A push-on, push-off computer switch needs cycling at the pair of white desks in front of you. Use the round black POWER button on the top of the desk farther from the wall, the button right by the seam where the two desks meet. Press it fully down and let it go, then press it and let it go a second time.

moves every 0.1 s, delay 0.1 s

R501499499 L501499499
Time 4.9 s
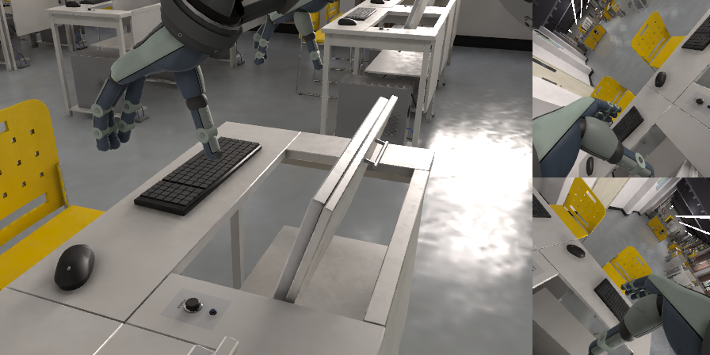C526 R512551455500600500407500538081t513490603i518589604m503590605r489590602e600504461 L480546360500600500593500463081t513510603i518411604m503411605r489410602e532498292

Lt506497501i500497499m500499500
Lt531478501i501492497m500492499r500497499
Lt548452489i503479488m500481496r499490496
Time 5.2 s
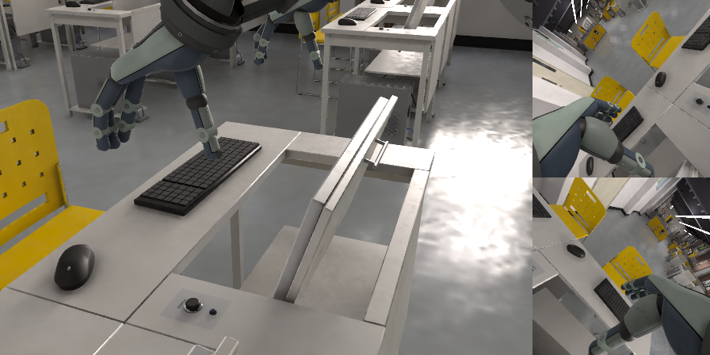C526 R512551455500600500407500538081t513490603i518589604m503590605r489590602e599504461 L480546360500600500593500463081t514510604i518410604m503410605r489410602e532498292

L501500500t542431472i504474481m500470487r497477488
R501500500 Lt509426460i504478481m500472483r496474483
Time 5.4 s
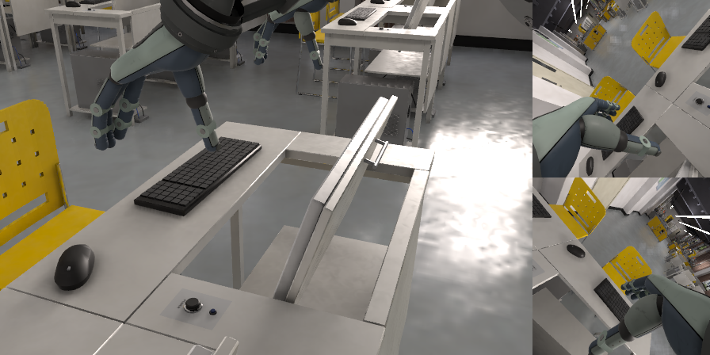C526 R512551455500600500407500538081t513490603i518589604m503590605r489590602e600504461 L480546360500600500593500463076t543491604i519402600m503401604r489406601e532498292

Lt489447469m500485489
Lt484471482i501496496m500492493r499493493
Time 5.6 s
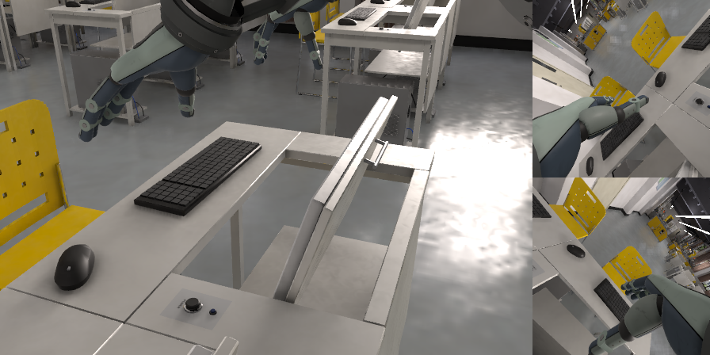C526 R512551455500600500407500537081t513490603i518589604m503590605r489590602e599504461 L480546360500600499593500464047t566443581i521386589m503381594r487388591e532498292

Lt493491493i499500500m500497498
R501499499 Lt496504504i494520515m500515510r500509508
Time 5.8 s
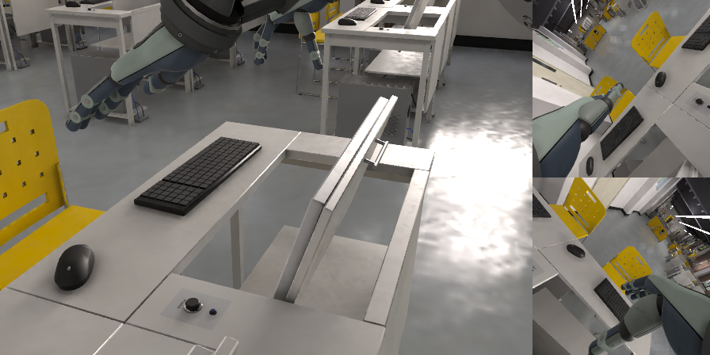C526 R512551455500600500407500537081t513490603i518589604m503590605r489590602e600504461 L480546360500600499593500463026t554417564i522383586m503375589r486381585e532498292

Lt493517511i492548522m500561515r502543517
Lt484529511i494566516m501584486r505576498
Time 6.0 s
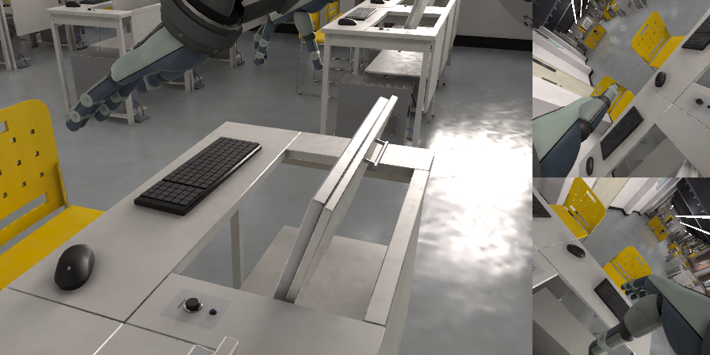C526 R512551455500600500407500537081t513490603i518589604m503590605r489590602e600504461 L480546360500600499593500463021t551416564i520388590m503377591r486383586e532498292

Lt474537502i498551505m502567462r505571465
Lt476531495i500527498m502530462r503540458
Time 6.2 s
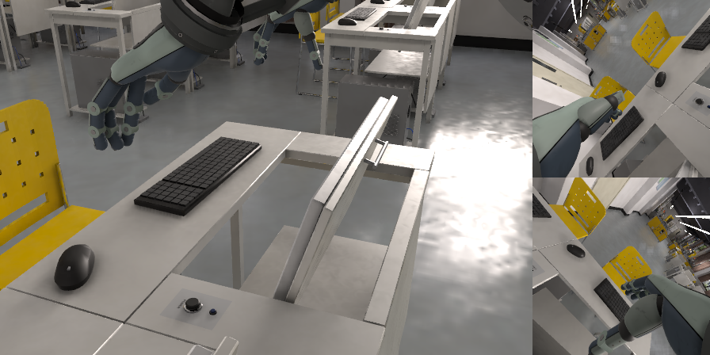C526 R512551455500600500407500537081t513490603i518589604m503590605r489590602e600504461 L480546360500600499593500463000t543430574i514429608m504434601r489426601e532498292

Lm501506481r501510473
Lt492509497i500504499
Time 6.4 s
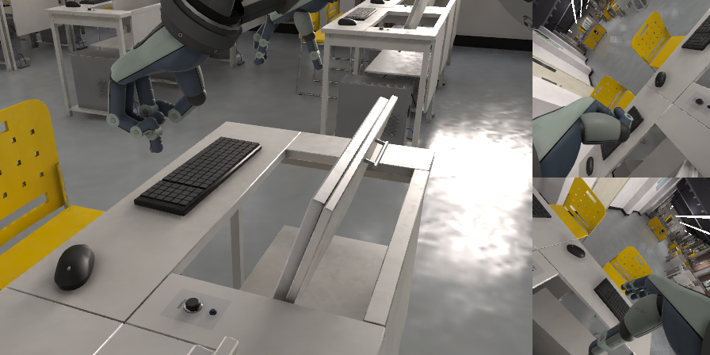C526 R512551455500600500407500537081t513490603i518589604m503590605r489590602e600504461 L480546360500600499593500463000t527452572i514453607m505462568r491465566e532498292

Lt496503498r500500495
L501506505t498502498i500503499
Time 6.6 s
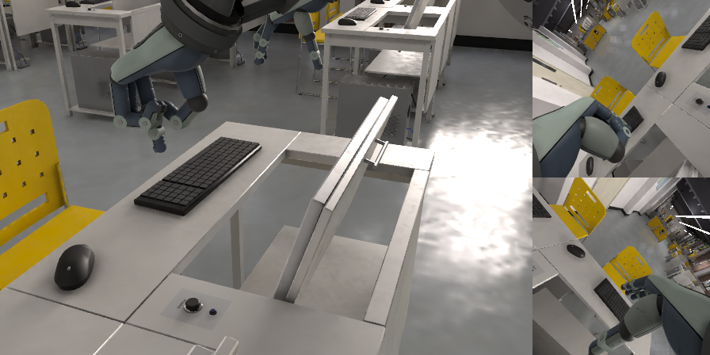C526 R512551455500600500407500537081t513490603i518589604m503590605r489590602e600504461 L480546360500600499593500463000t520461569i514455606m505463563r491466559e532498292

L500517514i500504499
L498530524t499501499
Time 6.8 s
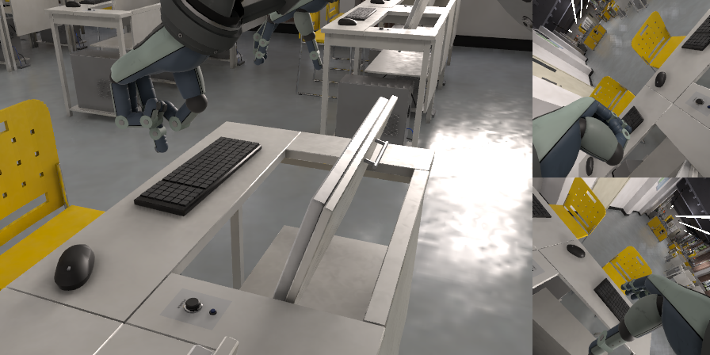C526 R512551455500600500407500537081t513490603i518589604m503590605r489590602e599504461 L480547361500600500593500464000t519462568i514457605m505463563r491466556e532498292

L497538531
L497543533
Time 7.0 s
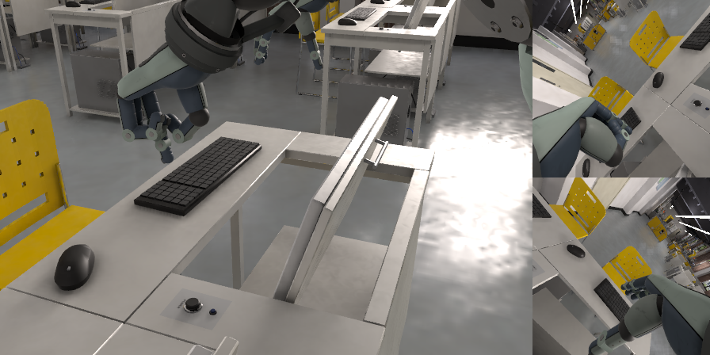C526 R512551455500600500407500537081t513490603i518589604m503590605r489590602e599504461 L479553365500600499593500463000t518462568i514459605m505463563r491466556e529499296

L498544533
L498544532
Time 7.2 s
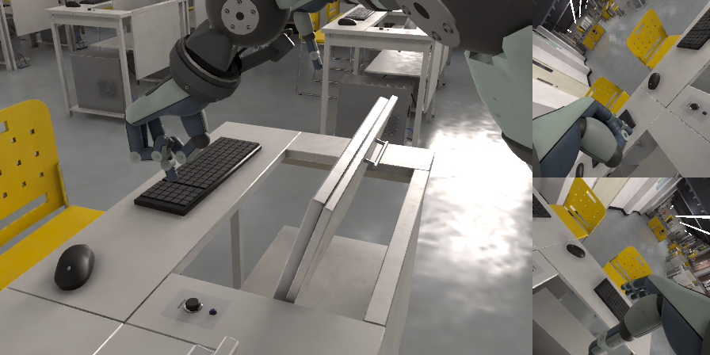C526 R512551455500600500407500538081t513490603i518589604m503590605r489590602e599504461 L478562373500600499593499464000t518463568i514460605m505463563r491466556e526501303

L498544531
L497546530e481523535
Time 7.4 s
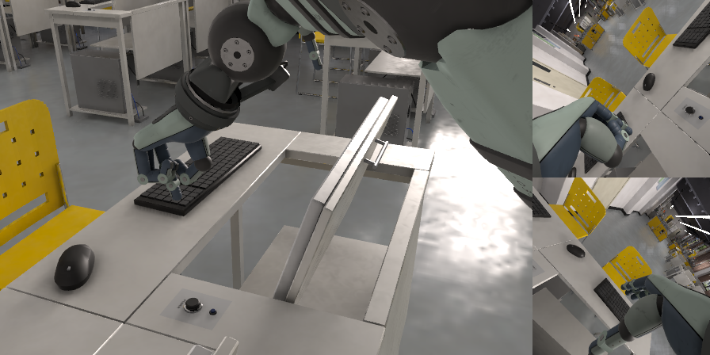C526 R512551455500600500407500537081t513490603i518589604m503590605r489590602e600504461 L478571380500600499593500463000t518463568i514460605m505463563r491466556e522504310

L497547529e482526535
L497547528e485527535
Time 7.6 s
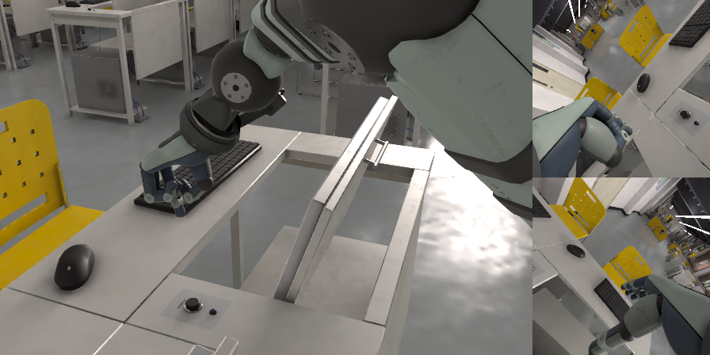C526 R512551455500600500407500538081t513490603i518589604m503590605r489590602e600504461 L477581386500600499593500463000t518463568i514460605m505463563r491466556e518508317

L498547527e488528535
L498547526e489532534
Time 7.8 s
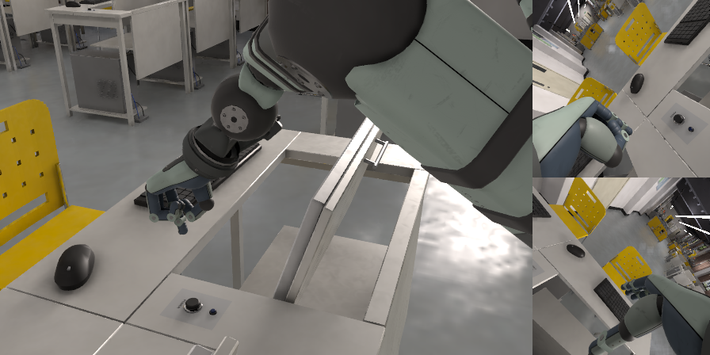C526 R512551455500600500407500538081t513490603i518589604m503590605r489590602e600504461 L476591392500600499593499463000t518463568i514460605m505463563r491466556e515513324

L498548525
L498546522
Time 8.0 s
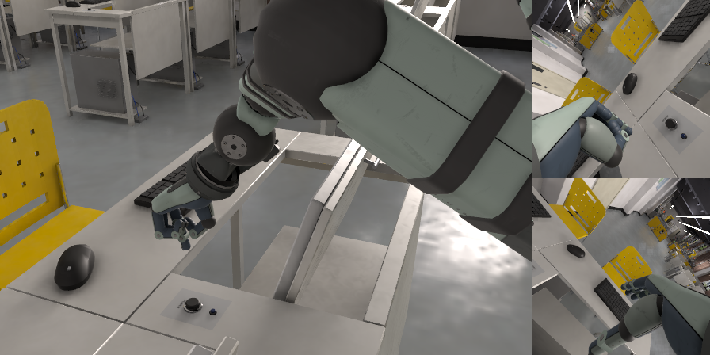C526 R512551455500600500407500538081t513490603i518589604m503590605r489590602e600504461 L476601398500600499593500463000t518463568i514460605m505463563r491466556e513520332

L499541519
L499532514
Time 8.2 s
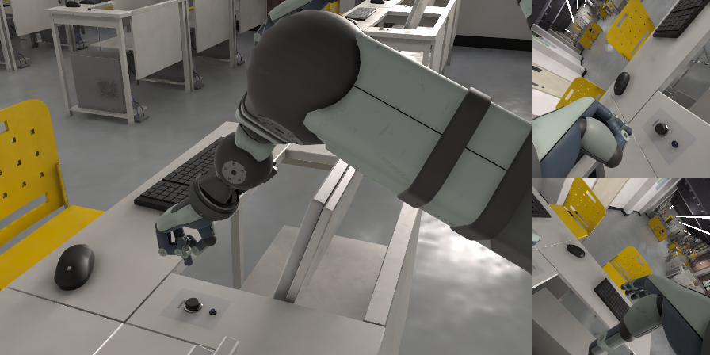C526 R512551455500600500407500538081t513490603i518589604m503590605r489590602e600504461 L475611403500600499593499463000t518463568i514460605m505463563r491466556e512526338

L500523509
L499513504
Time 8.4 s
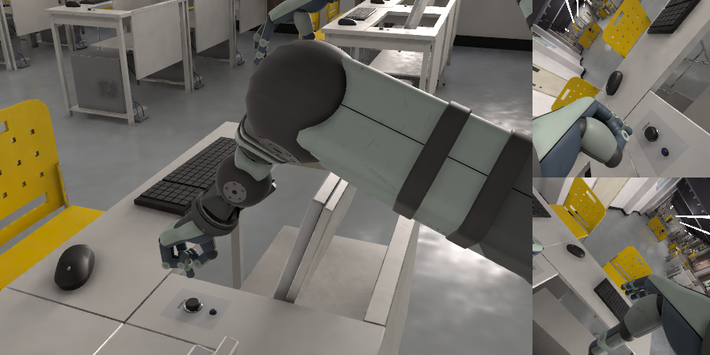C526 R512551455500600500407500538081t513490603i518589604m503590605r489590602e600504461 L475618407500600499593499463000t518463568i514460605m505463563r491466556e512532343

L500505501
hold
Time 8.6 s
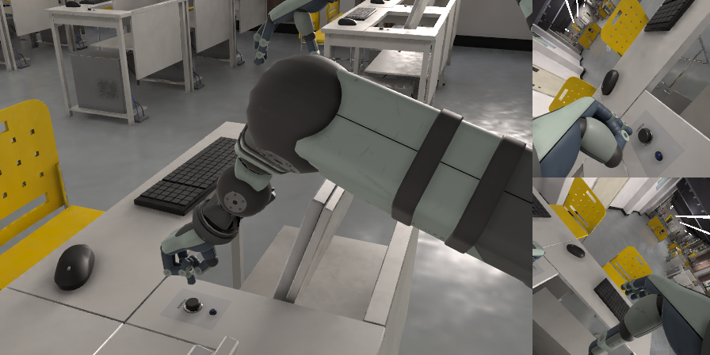C526 R512551455500600500407500538081t513490603i518589604m503590605r489590602e600504461 L475622408500600499593500463000t518463568i514460605m505463563r491466556e512534345

hold
hold
hold
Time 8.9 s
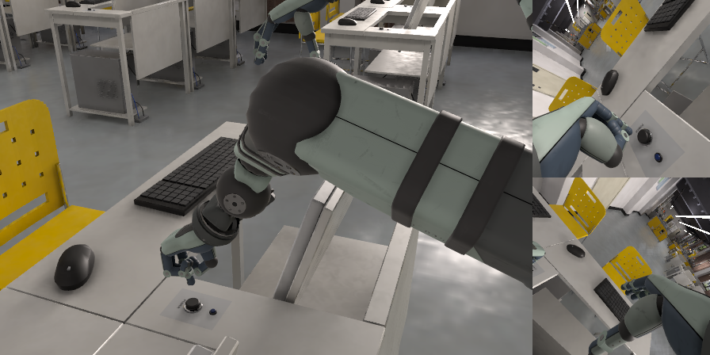C526 R512551455500600500407500537081t513490603i518589604m503590605r489590602e600504461 L475622408500600499593500463000t518463568i514460605m505463563r491466556e512535345

L501499498
hold
L501499498
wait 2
L501506498
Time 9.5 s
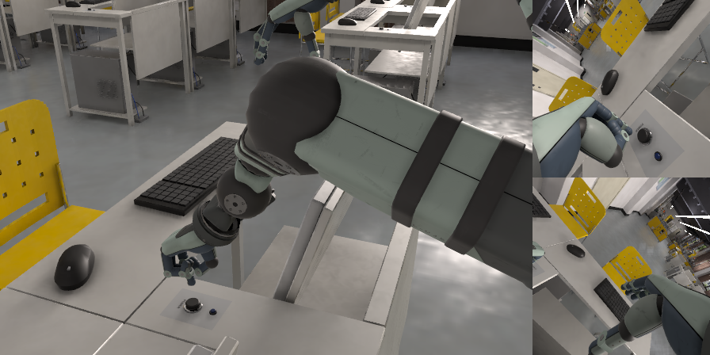C526 R512551455500600500407500537081t513490603i518589604m503590605r489590602e600504461 L475622408500600499593500463000t518463568i514460605m505463563r491466556e512535345

L500513498
L500517497
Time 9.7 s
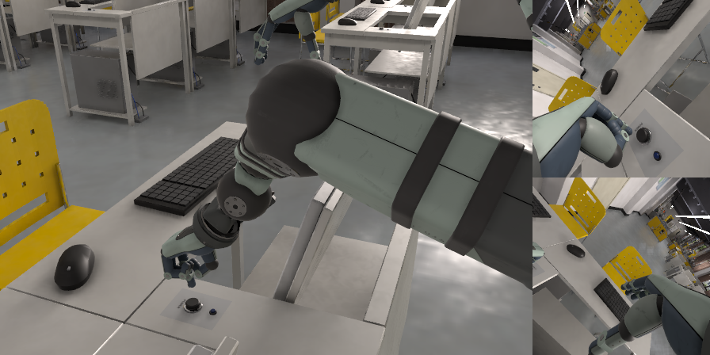C526 R512551455500600500407500537081t513490603i518589604m503590605r489590602e600504461 L475624408500600499593500463000t518463568i514460605m505463563r491466556e512535345

L500515498
L501512498
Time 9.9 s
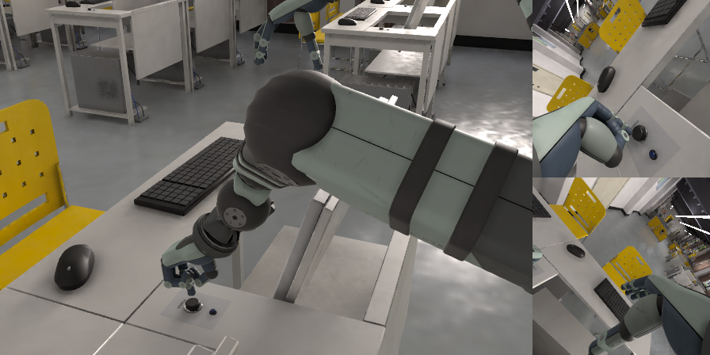C526 R512551455500600500407500537081t513490603i518589604m503590605r489590602e600504461 L475627407500600499593500463000t518463568i514460605m505463563r491466556e511537345

L501509499
L500508499
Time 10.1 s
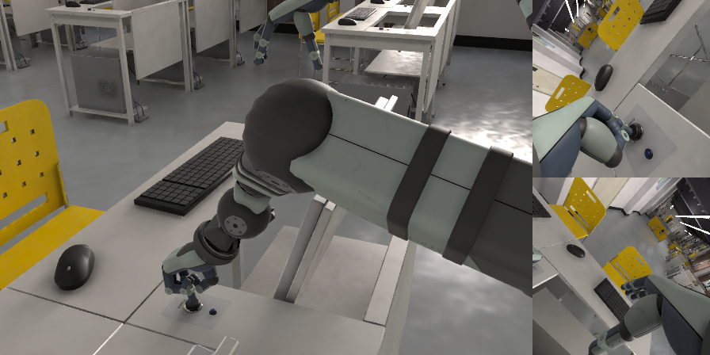C526 R512551455500600500407500537081t513490603i518589604m503590605r489590602e600504461 L475630407500600499593500463000t518463568i514460605m505463563r491466556e511539346

L501507499
hold
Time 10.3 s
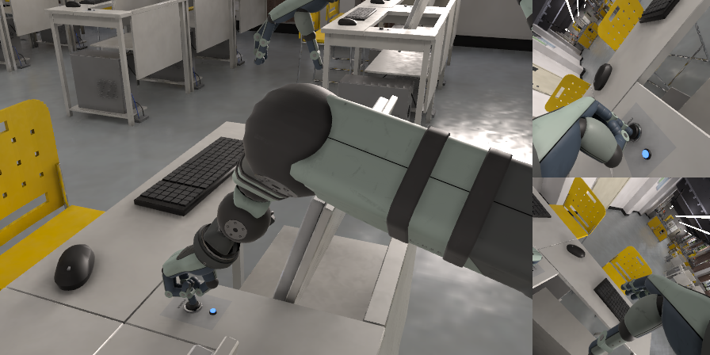C526 R512551455500600500407500537081t513490603i518589604m503590605r489590602e600504461 L474631407499600499593500463000t518463567i515461604m505463563r491466556e511540346

Li500498501
L502504498500500499500
hold
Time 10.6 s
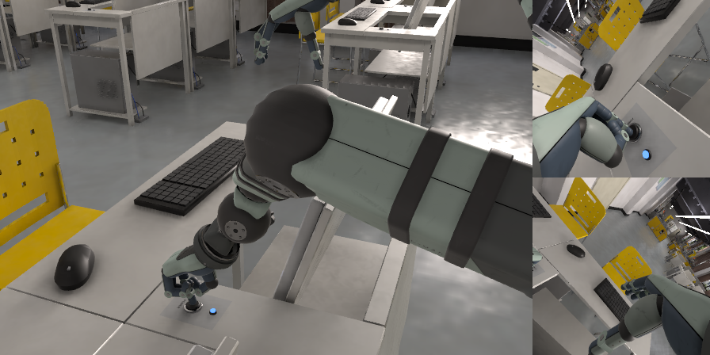C526 R512551455500600500407500537081t513490603i518589604m503590605r489590602e600504461 L474631407499600500593501463000t518463567i515461604m505463563r491466556e511540346

L502503499i499497501
L502498499
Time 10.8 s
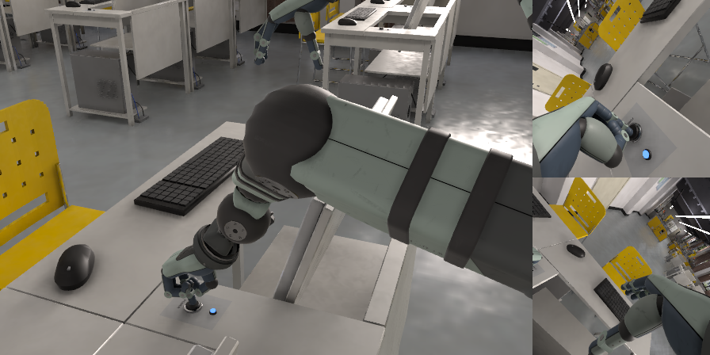C526 R512551455500600500407500538081t513490603i518589604m503590605r489590602e600504461 L474631407499600500593500464000t518463567i515461604m505463563r491466556e511540346

L502492499i499496501
L501488499
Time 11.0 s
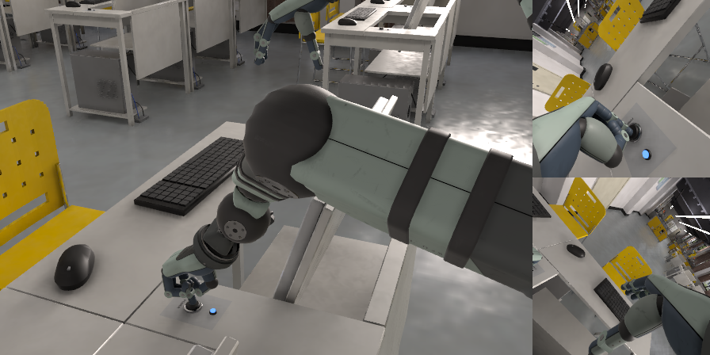C526 R512551455500600500407500538081t513490603i518589604m503590605r489590602e600504461 L475631407500600500593500463000t518463567i515461604m505463563r491466556e511540346

L501489498
L501497498i500499501
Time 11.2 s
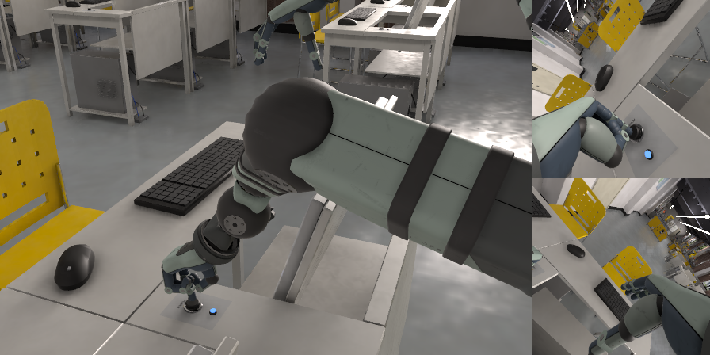C526 R512551455500600500407500538081t513490603i518589604m503590605r489590602e600504461 L475629408500600500593500463000t518463567i514460605m505463563r491466556e511538345

L501506499
L501512499i500499500
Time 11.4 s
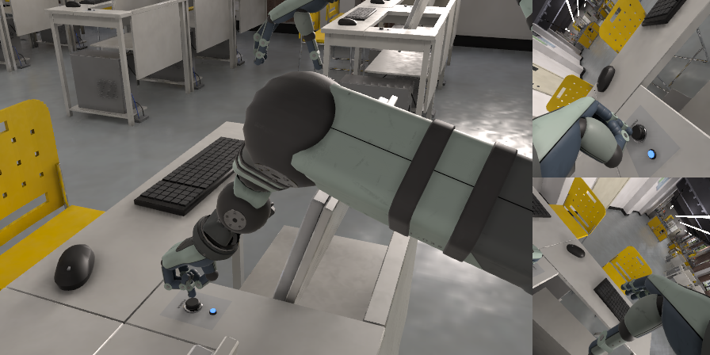C526 R512551455500600500407500537081t513490603i518589604m503590605r489590602e600504461 L475627407500600500593500464000t518463567i514460605m505463563r491466556e511538345

L500511499i500501500
L500507499
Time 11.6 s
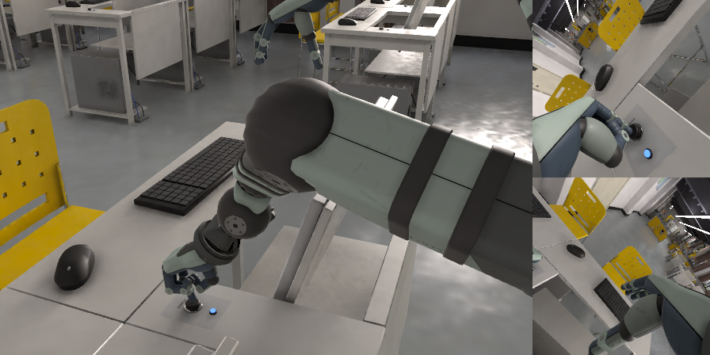C526 R512551455500600500407500537081t513490603i518589604m503590605r489590602e600504461 L475630407500600500593500463000t518463567i515459605m505463563r491466556e511539346

hold
L502503498
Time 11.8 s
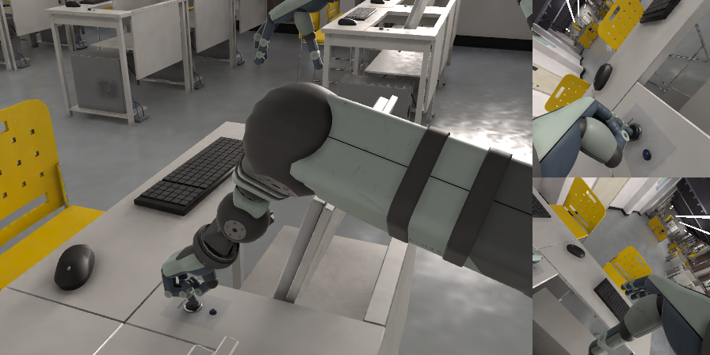C526 R512551455500600500407500537081t513490603i518589604m503590605r489590602e600504461 L474631408500600500593500464000t518463567i515461604m505463563r491466556e511540346

Li500498501
L502501498
L502491498i499497501
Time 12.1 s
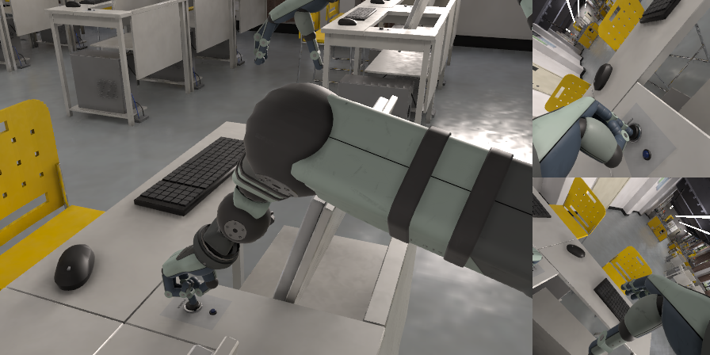C526 R512551455500600500407500538081t513490603i518589604m503590605r489590602e600504461 L474631408500600500593500464000t518463567i515461604m505463563r491466556e511540346

L501478499
L500462499e502479492
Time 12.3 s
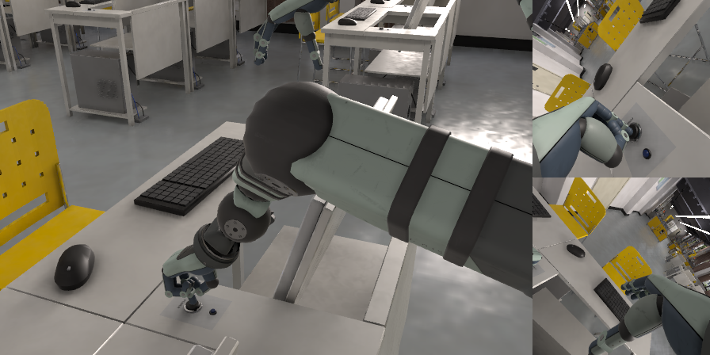C526 R512551455500600500407500537081t513490603i518589604m503590605r489590602e600504461 L475630407500600500593500463000t518463567i515460605m505463563r491466556e511539346

L501451499i500501500e504474490
L501448498
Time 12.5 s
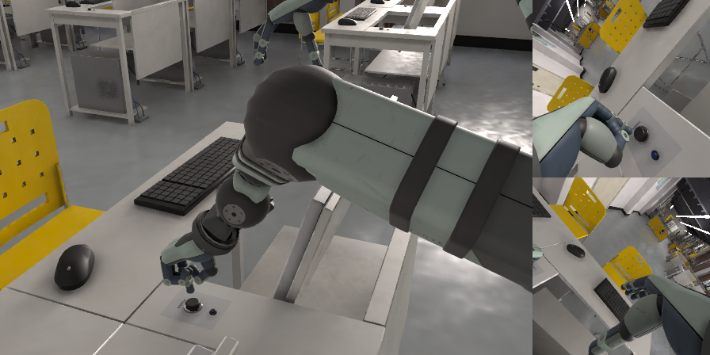C526 R512551455500600500407500537081t513490603i518589604m503590605r489590602e600504461 L475623408500600500593500463000t518463567i514459605m505463563r491466556e511535344

L501450499
L500459499
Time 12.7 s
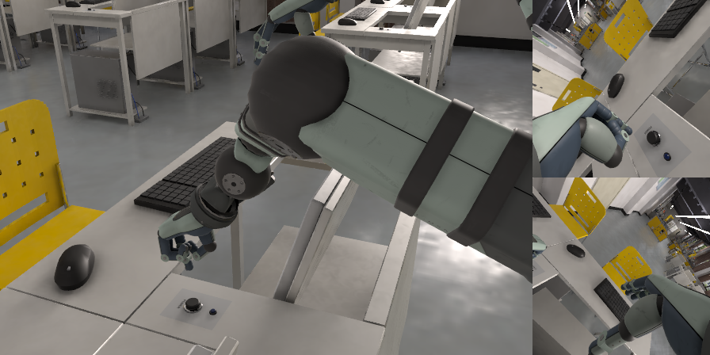C526 R512551455500600500407500537081t513490603i518589604m503590605r489590602e600504461 L475612407500600500593500463000t518463567i514460605m505463563r491466556e513529342

L500471499
L500485499
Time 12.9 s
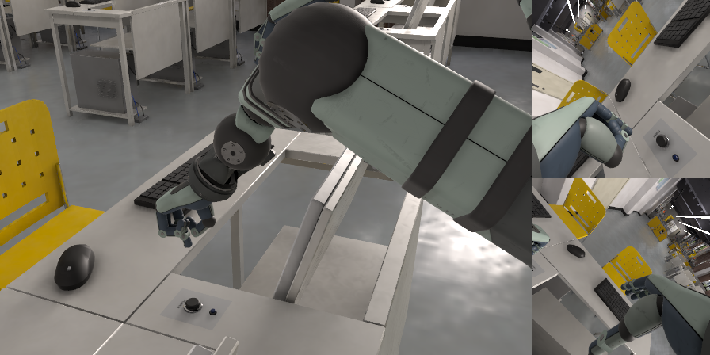C526 R512551455500600500407500537081t513490603i518589604m503590605r489590602e600504461 L475603407500600500593500463000t518463567i514460605m505463563r491466556e515523340

L500494499
hold
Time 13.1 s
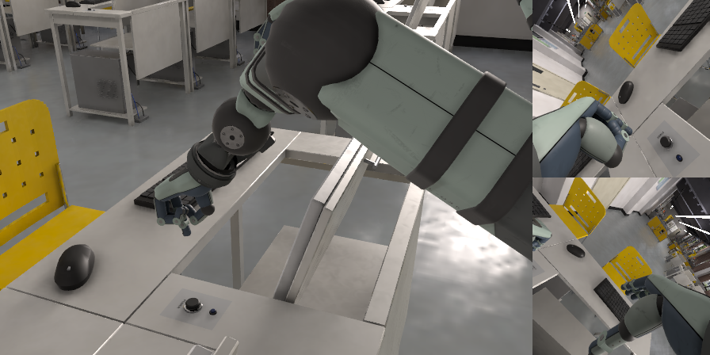C526 R512551455500600500407500537081t513490603i518589604m503590605r489590602e600504461 L475599407500600500593500464000t518463567i514460605m505463563r491466556e515521340

hold
hold
